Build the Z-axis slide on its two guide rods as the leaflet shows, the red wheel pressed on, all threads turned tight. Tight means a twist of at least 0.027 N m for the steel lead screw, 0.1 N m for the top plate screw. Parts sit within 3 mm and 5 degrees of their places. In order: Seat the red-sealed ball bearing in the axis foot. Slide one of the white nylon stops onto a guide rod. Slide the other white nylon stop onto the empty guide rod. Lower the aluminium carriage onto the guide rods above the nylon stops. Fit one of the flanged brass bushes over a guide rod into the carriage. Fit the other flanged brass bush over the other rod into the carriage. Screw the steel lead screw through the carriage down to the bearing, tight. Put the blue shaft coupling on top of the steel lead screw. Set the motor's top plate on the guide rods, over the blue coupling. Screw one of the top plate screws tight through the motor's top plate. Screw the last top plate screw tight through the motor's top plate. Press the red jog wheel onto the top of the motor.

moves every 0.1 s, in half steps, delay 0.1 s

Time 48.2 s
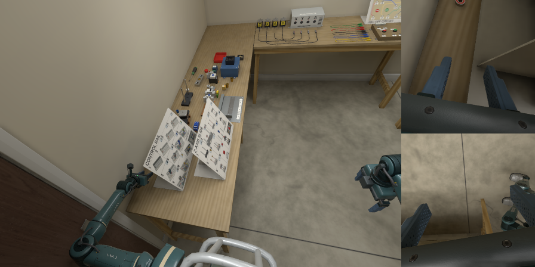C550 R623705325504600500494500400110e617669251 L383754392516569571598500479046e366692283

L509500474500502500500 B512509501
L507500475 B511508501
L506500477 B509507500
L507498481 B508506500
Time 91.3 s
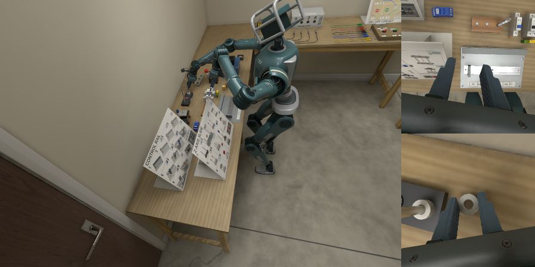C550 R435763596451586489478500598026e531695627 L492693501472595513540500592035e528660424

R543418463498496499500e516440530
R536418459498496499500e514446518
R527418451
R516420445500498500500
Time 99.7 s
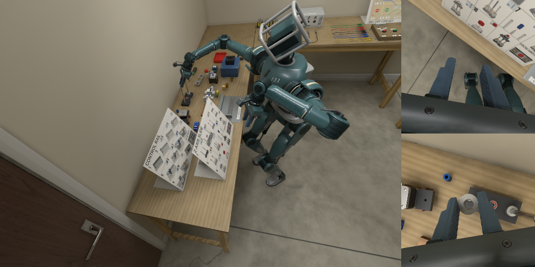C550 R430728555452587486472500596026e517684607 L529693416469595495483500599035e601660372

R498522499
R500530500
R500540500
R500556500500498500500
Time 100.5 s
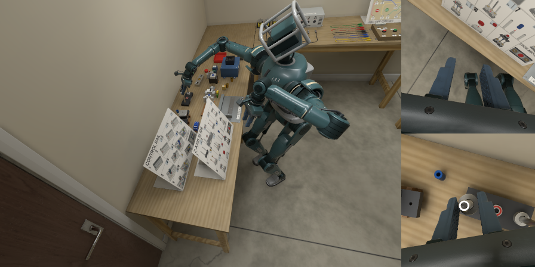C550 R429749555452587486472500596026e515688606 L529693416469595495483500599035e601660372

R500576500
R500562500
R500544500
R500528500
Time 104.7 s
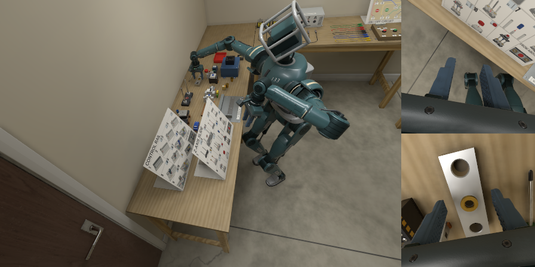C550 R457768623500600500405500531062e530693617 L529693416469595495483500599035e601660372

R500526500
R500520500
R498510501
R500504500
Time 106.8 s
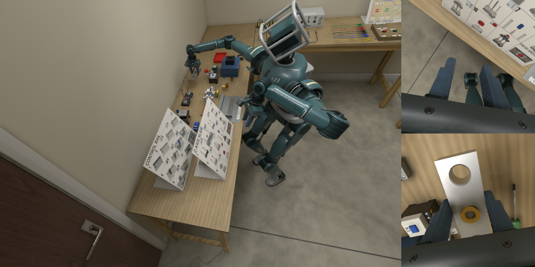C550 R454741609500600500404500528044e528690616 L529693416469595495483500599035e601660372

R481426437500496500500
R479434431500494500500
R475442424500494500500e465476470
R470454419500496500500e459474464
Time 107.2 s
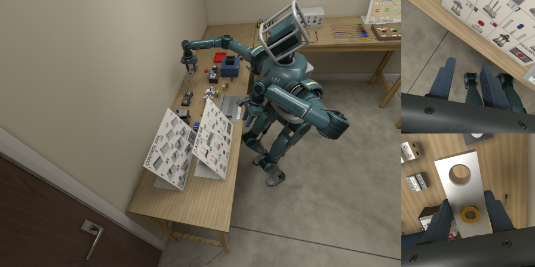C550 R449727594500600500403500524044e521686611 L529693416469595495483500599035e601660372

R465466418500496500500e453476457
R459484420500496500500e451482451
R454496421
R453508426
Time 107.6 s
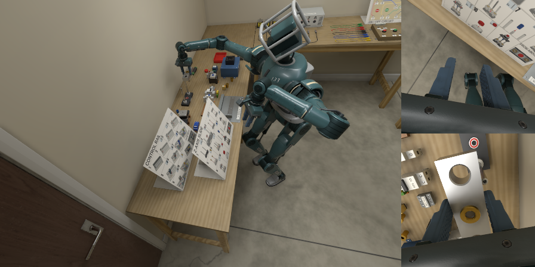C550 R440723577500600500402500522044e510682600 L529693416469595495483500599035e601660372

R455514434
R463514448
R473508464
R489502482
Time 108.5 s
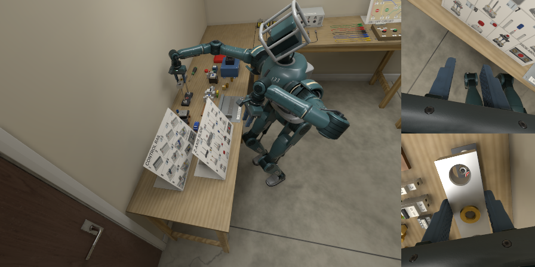C550 R432726564500600500402500522044e502682589 L529693416469595495483500599035e601660372

R502520508
R501518504
R500522500
R500532500
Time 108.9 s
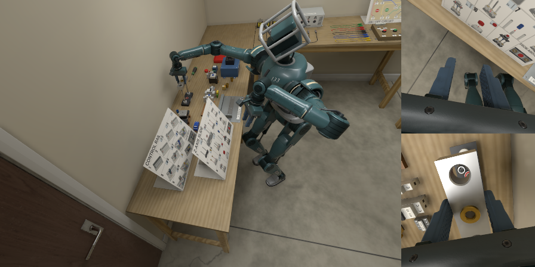C550 R432731565500600500402500521044e503684590 L529693416469595495483500599035e601660372

R500550500
R501564502
R502572501
R500572500
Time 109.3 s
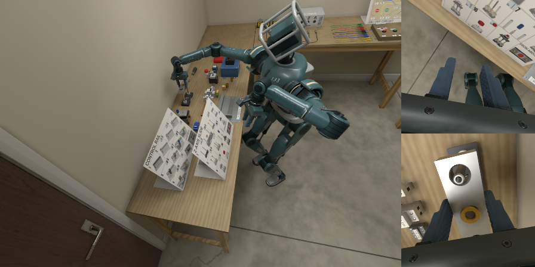C550 R432743566500600500402500521044e503689591 L529693416469595495483500599035e601660372

R500570500
R500564500
R500548500
R500532500
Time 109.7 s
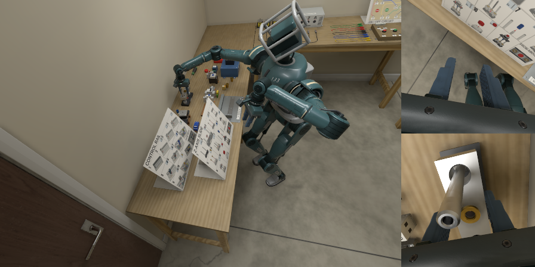C550 R432759565500600500402500521044e502695590 L529693416469595495483500599035e601660372

R502520499
R502514499
R500506500
hold
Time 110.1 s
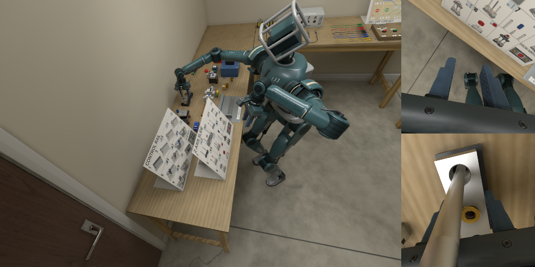C550 R432763565500600500402500521044e502696589 L529693416469595495483500599035e601660372

hold
R500498500
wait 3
R500500500500500500518
hold
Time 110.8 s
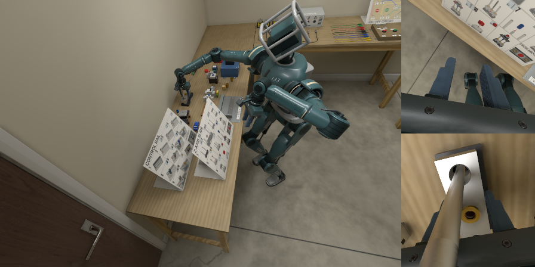C550 R432763565500600500402500521044e502696589 L529693416469595495483500599035e601660372

hold
hold
R500500500
R502486499
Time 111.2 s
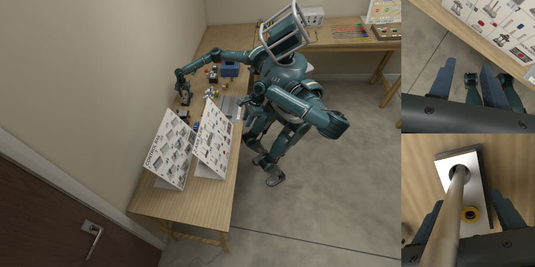C550 R432763565500600500402500521062e502696589 L529693416469595495483500599035e601660372

R504466501
R517444502
R534432501499502502484
R556444507493508504500
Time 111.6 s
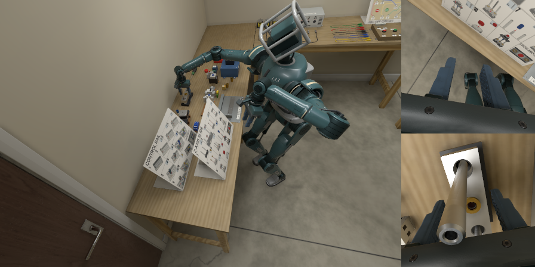C550 R435754565500600500402500521060e505692595 L529693416469595495483500599035e601660372

R575468517485514506500
R588488526481518507500
R593496529480520510500
R593500530478520510500
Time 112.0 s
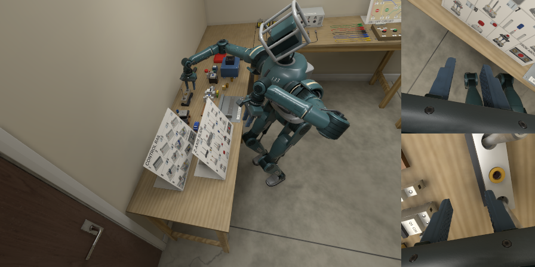C550 R451748570494599490405497532046e524691613 L529693416469595495483500599035e601660372

R593502530478520510500
R593500530477522508500
R596500532477522508500e632500545
R596500532478520510500e639506530 Le500500500
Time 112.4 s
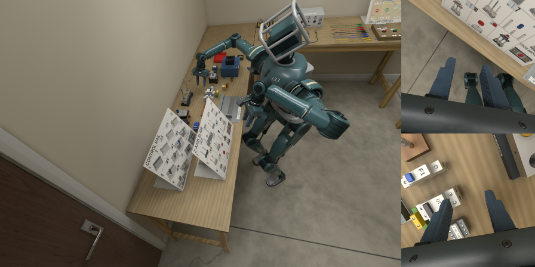C550 R471748576483596476412497547046e551691625 L529693416469595495483500599035e601660372

R594500532478520510500e641508515
R591506531481518507500e635506502
R591516531485514506500e630504489
R589524532489510505500e623508479
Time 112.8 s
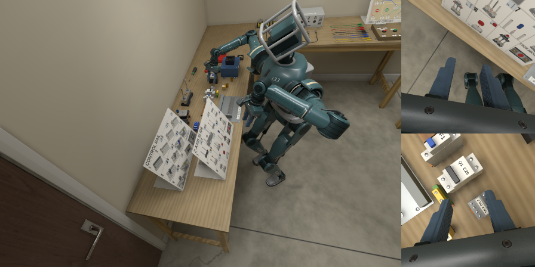C550 R492749583473590465420499559046e581693627 L529693416469595495483500599035e601660372

R588532534493506504500
R583540531494504502500
R578542528
R560534523
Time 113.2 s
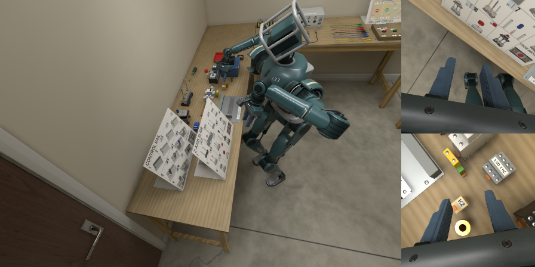C550 R510756590468587461423500563046e603693620 L529693416469595495483500599035e601660372

R544526517e535482484
R525514508e516480491
R509504504500502500500e505486496
Re502494499
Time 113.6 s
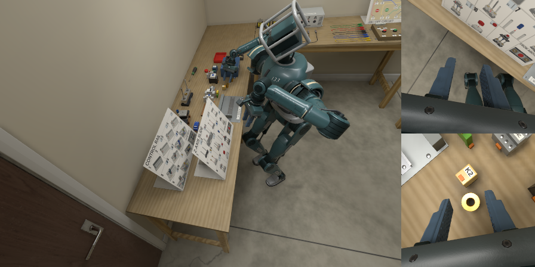C550 R518760593468586461423500563046e608690617 L529693416469595495483500599035e601660372

hold
R498502501
R495514497e488490508
R490526492e469480515
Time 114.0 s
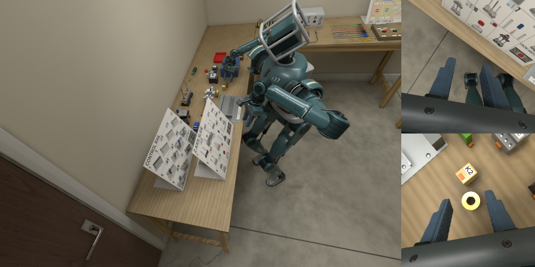C550 R518761593468586461423500564046e606689618 L529693416469595495483500599035e601659372

R490532494e467482515
R495528497e478490510
R500516500e489492505
Re494496502
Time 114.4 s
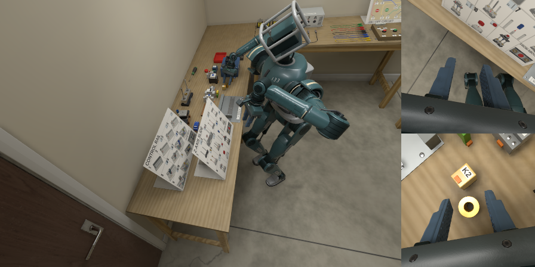C550 R516767592468586461423500564046e601687620 L529693416469595495483500599035e601660372

hold
R500500500502498499460
R500500500500498500460
R500500500500500500460
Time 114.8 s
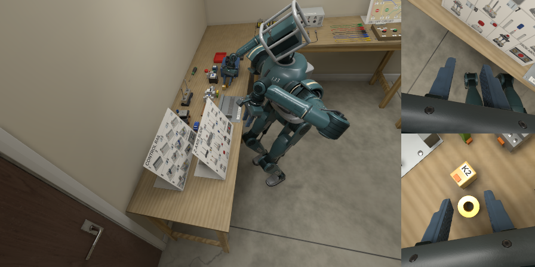C550 R516767592468587462423500563035e601686620 L529693416469595495483500599035e601660372

R500500500
hold
R493486504
R483468507
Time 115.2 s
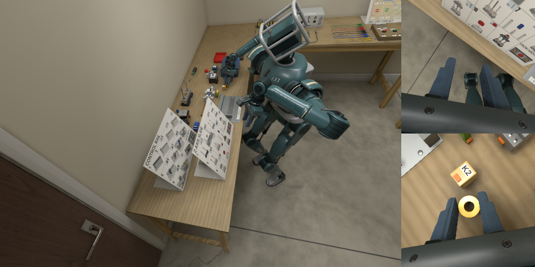C550 R516767592468587462423500564028e601686620 L529693416469595495483500599035e601660372

R460454513500504500500
R434448518500510500500e459502515
R415446509498520501500e443500520
R405446493499530502500e435494520
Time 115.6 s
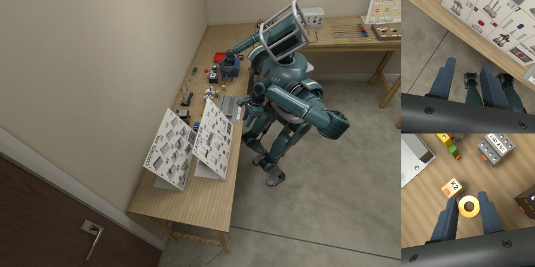C550 R506757595467587463426500568028e593685623 L529693416469595495483500599035e601660372

R402448483501536502500e426488518
R404448481501536502500e423492515
R404448481500538500500e418498512
R404446481500538500500e418504510
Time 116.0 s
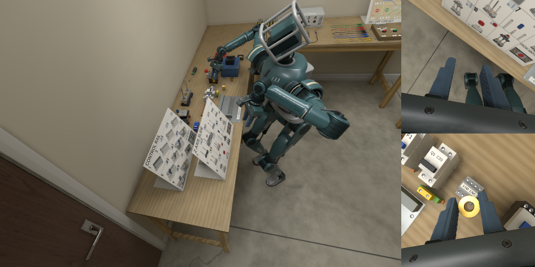C550 R485746591458587473446500584028e577683627 L529693416469595495483500599035e601660372

R404448481499538502500
R404446483499538502500
R406448482500534500500
R407448480500530500500
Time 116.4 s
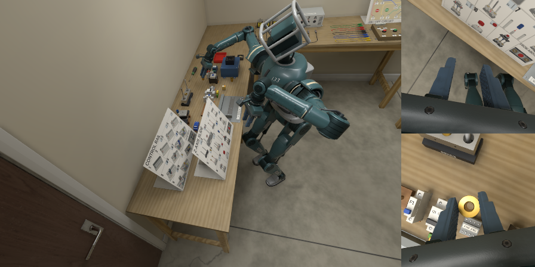C550 R464735587452587485471500596028e556686626 L529693416469595495483500599035e601660372

R411450479501522502500
R418452479501512502500
R433462483500506500500
R453474488500504500500
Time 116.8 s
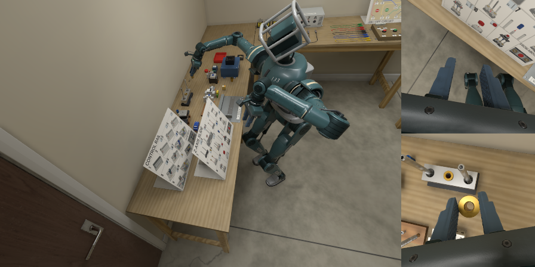C550 R446724583451587492484500599028e537691621 L529693416469595495483500599035e601660372

R473484493
hold
hold
hold
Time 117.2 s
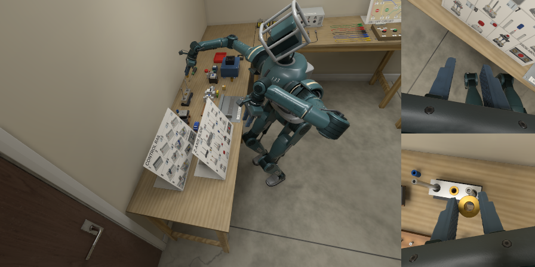C550 R441721581451587493485500599028e533691619 L529693416469595495483500599035e601660372

R485504498
R468506496
R467510494
R476512496
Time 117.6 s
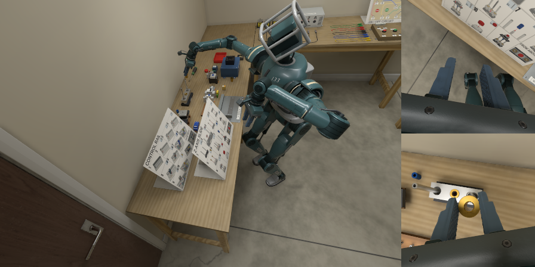C550 R436722581451587493485500599028e529692616 L529693416469595495483500599035e601660372

R489516499
R496520501
R500524500
R500530500
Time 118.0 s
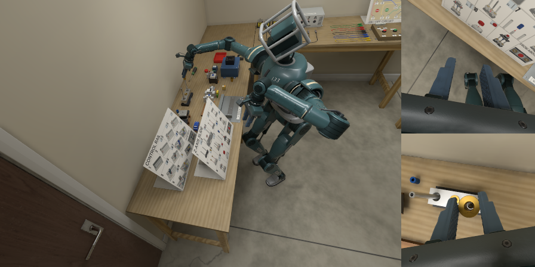C550 R434726581451587493485500599028e528693616 L529693416469595495483500599035e601660372

R500546500
R500562500
R500572500
R502572501
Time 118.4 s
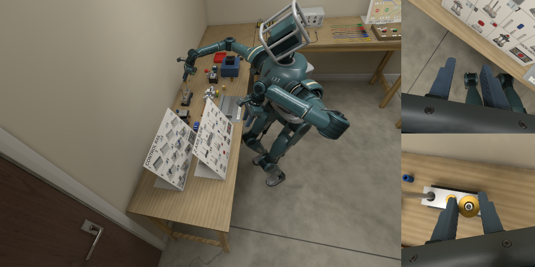C550 R434738580451587493485500599028e529695617 L529693416469595495483500599035e601660372

R502564501
R500552500
R500540500
R500528500
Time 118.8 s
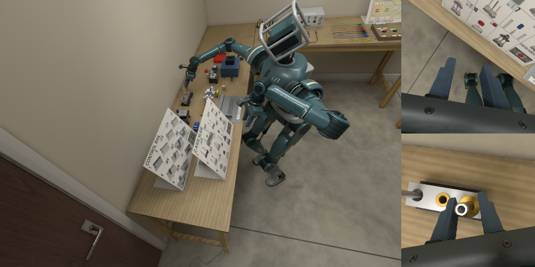C550 R434751580451587492485500599028e529696616 L529693416469595495483500599035e601660372

R500526500
R500528500
R501526502
R501518502
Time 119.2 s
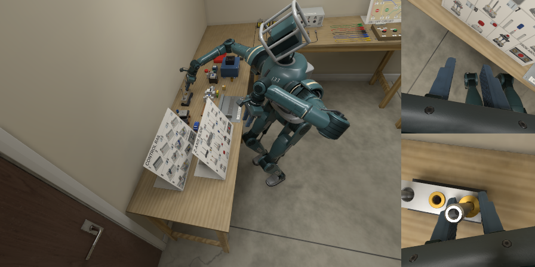C550 R434757580451587492485500599028e529697616 L529693416469595495483500599035e601660372

R501508502
hold
R500502500
hold
R500502500500500500518
hold
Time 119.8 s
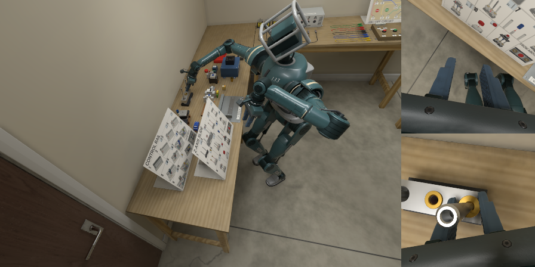C550 R434758580451587493485500599028e528698616 L529693416469595495483500599035e601660372

hold
R500500500
R502498501500502500500
R509492504500508500500
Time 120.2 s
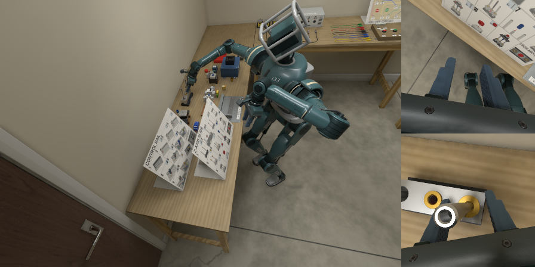C550 R434759580451587492485500599046e529698616 L529693416469595495483500599035e601660372

R517484508500516500500
R528474513500526500500
R538468517500532500500
R541464520500536500500
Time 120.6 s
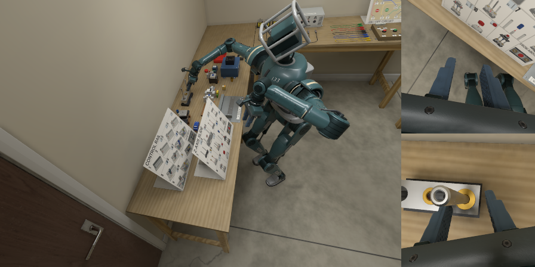C550 R439755583450587500500500600046e533695619 L529693416469595495483500599035e601660372

R543464519500538500500
R545464519500538500500
R547466520500538500500
R552468523500538500500
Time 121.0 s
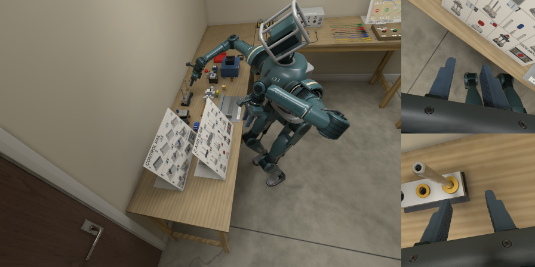C550 R448747587452587514528500596046e538691621 L529693416469595495483500599035e601660372

R559472525500538500500
R565474526500538500500
R570478529500536500500e539488514
R575482531500536500500e547490514
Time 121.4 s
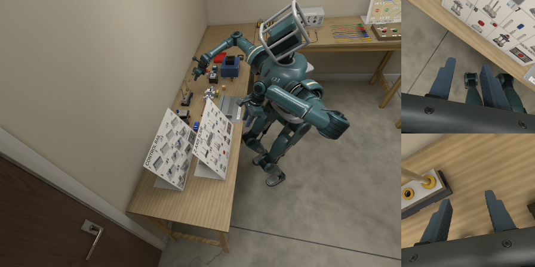C550 R462741593457586527554500584046e546688624 L529693416469595495483500599035e601660372

R582484534498538499500
R586488534499538498500
R589490536500538500500
R591492535500538500500
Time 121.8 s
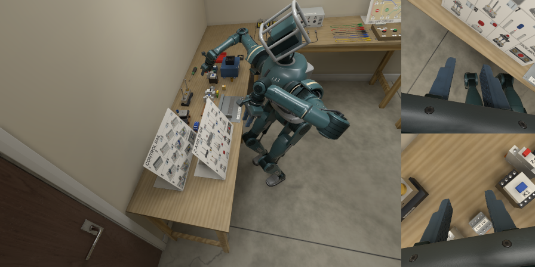C550 R479737600466586537575500566046e559684626 L529693416469595495483500599035e601660372

R590494533499538498500e563486503
R583498531499538498500e556492501
R578506526500538500500
R573514524500538500500
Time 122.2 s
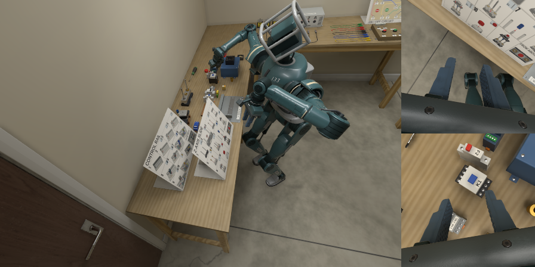C550 R498736607478587545591501542046e572681627 L529693416469595495483500599035e601659372

R567522519499536498500
R560530515499536498500
R553536512500538500500
R549540512500538500500
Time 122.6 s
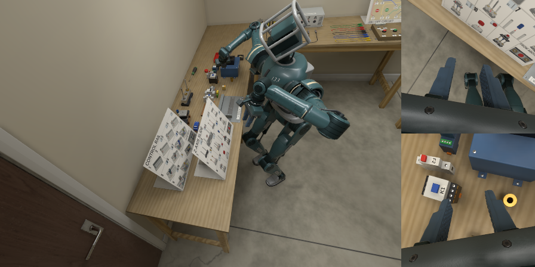C550 R512742611492587549599500515046e578678626 L529693416469595495483500599035e601659372

R548546508500538500500
R547548504500538500500
R545546504500536500500e494508500
R543544505499534498500
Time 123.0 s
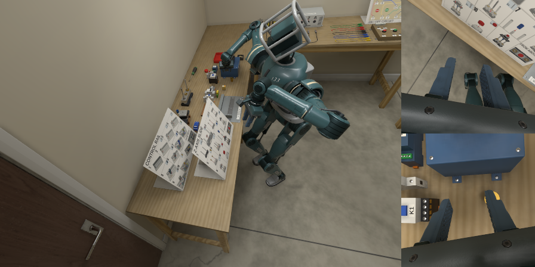C550 R523752613506587549599501487046e577678626 L529693416469595495483500599035e601659372

R538542504500532500500
R530532502500526500500
R521522502500518500500
R513512501500510500500
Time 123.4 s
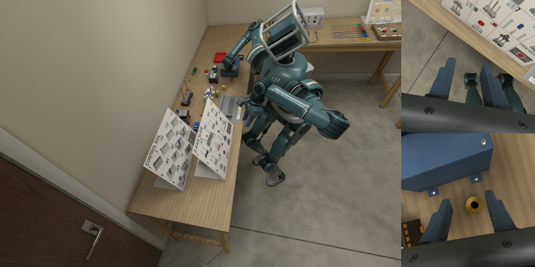C550 R530760614517587547594500466046e577679626 L529693416469595495483500599035e601659372

hold
hold
hold
R497514497
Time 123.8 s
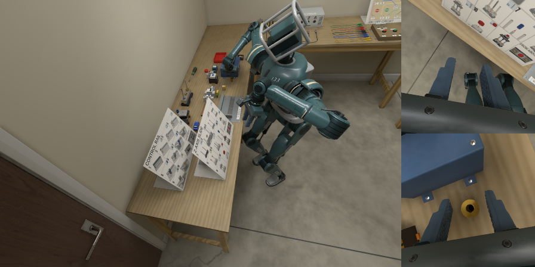C550 R531761614518587547593500463046e576679626 L529693416469595495483500599035e601659372

R494528493
R495532495
R498526499
R500514500
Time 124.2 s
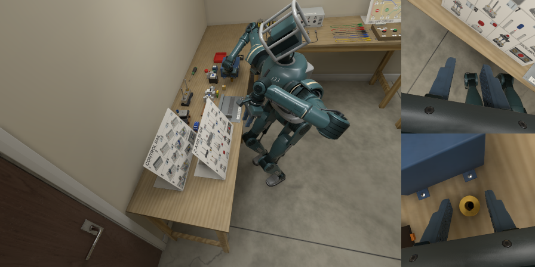C550 R530767613518587547593500463046e571680627 L529693416469595495483500599035e601659372

hold
hold
R500500500500500500460
R500500500500500500460
R500500500500500500460
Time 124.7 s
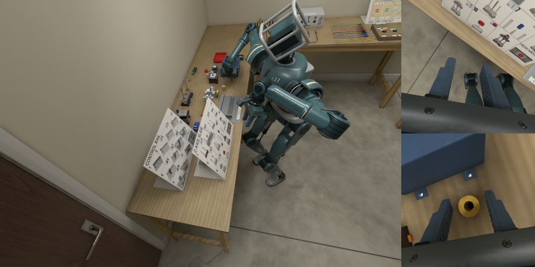C550 R530767613518587547593500463037e571680627 L529693416469595495483500599035e601659372

R500500500500500500467
hold
hold
R499498498
R493484496500496500500
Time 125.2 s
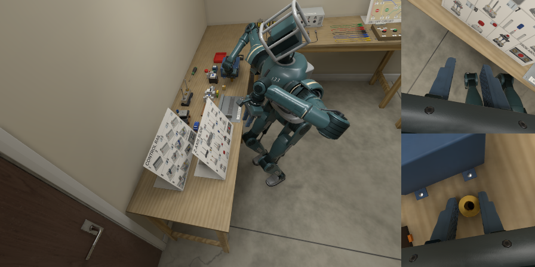C550 R530767613518587547593500463029e571680627 L529693416469595495483500599035e601659372

R479470491500490500500
R455464479500480500500
R433462467500470500500e461520502
R423462461499464498500e451528501
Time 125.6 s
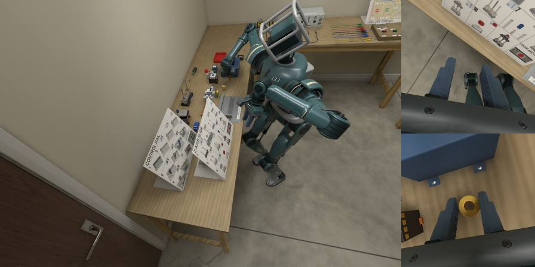C550 R522760609512587549597500477029e567682627 L529693416469595495483500599035e601660372

R421464461500462500500
R423466463500462500500
R428468464500462500500
R435470466500462500500
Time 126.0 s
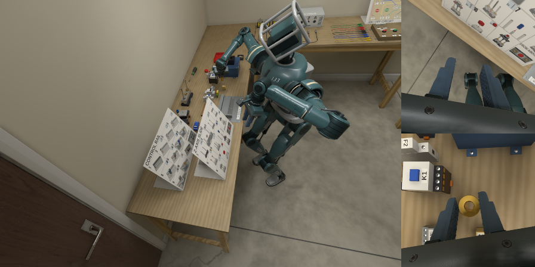C550 R505752600498587550600500505029e556686626 L529693416469595495483500599035e601660372

R442472470500462500500
R447476473500462500500
R454480475501462502500
R461484478501462502500
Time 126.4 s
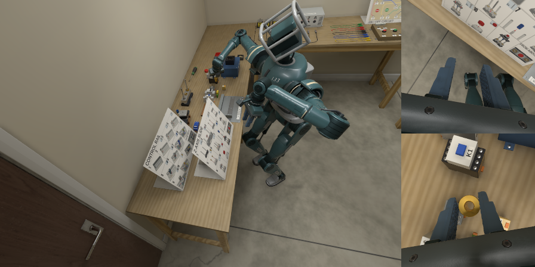C550 R494747594483587547594500533029e551688625 L529693416469595495483500599035e601660372

R465484478500462500500
R465486478500462500500
R466486480500462500500
R468486480500462500500
